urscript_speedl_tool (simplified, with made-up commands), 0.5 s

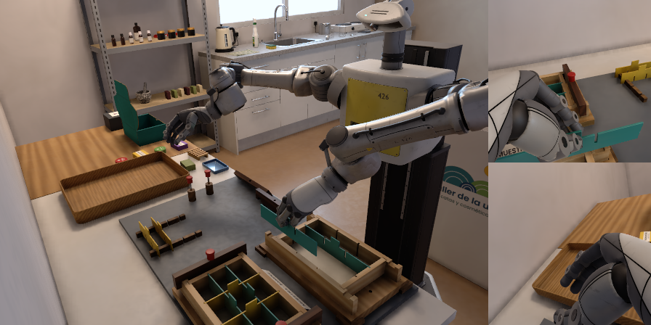R -255 427 1088, -54 57 -61, -75 0 66, 30, tips 15 28 134, 25 74 136, 7 74 136, -12 74 132. L 74 523 755, -33 87 38, 80 4 60, 0, tips 17 -42 134, 25 -57 135, 6 -58 135, -11 -46 60. Base. Camera 1449, -3 43 90, 100 6 0

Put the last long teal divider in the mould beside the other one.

right: speedl(in_tool([0.000, -0.001, 0.000, 0.00, 0.00, 0.00]), a=5)
right: rq_move(182)
right: set_thumb([0.000, 0.000, 0.000])
right: set_index([0.000, 0.000, 0.000])
right: set_middle([0.000, 0.000, 0.000])
right: set_ring([0.000, 0.000, 0.000])
left: speedl(in_tool([-0.137, 0.066, -0.065, 0.01, -0.02, 0.00]), a=5)
left: rq_move(255)
left: set_thumb([-0.003, 0.000, 0.000])
left: set_index([0.000, 0.000, 0.000])
left: set_middle([0.000, 0.000, 0.000])
left: set_ring([0.000, 0.000, 0.000])
set_base([0.000, 0.000, 0.000])
